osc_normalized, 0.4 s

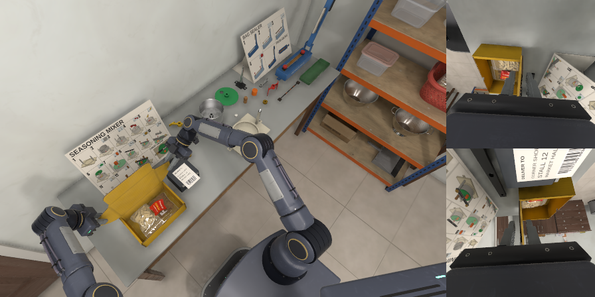R 664 -97 173, 0 77 -64, -100 0 0, 22. L 664 228 192, 0 -36 -93, 100 -1 0, 22. Base. Camera 196 99 1151, 31 -38 -87, -73 -68 4

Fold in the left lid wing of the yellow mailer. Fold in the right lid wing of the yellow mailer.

[0.002, 0.017, -0.013, 0.000, 0.000, 0.000, 0.59, -0.003, -0.006, -0.013, 0.000, 0.000, 0.000, 0.60, 0.000, 0.000, 0.000]
